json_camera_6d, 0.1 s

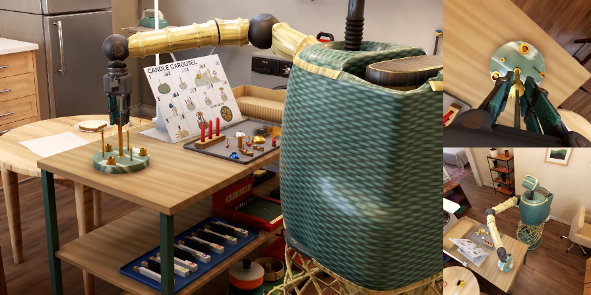R -334 -95 1905, -2 94 33, -96 -11 25, 23. Base. Camera 708, 2 -94 -33
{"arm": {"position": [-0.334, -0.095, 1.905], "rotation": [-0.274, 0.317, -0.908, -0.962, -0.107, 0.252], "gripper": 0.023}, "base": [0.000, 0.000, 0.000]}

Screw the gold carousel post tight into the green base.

{"arm": {"position": [-0.334, -0.096, 1.905], "rotation": [-0.673, 0.235, -0.702, -0.740, -0.236, 0.630], "gripper": 0.000}, "base": [0.000, 0.000, 0.000]}
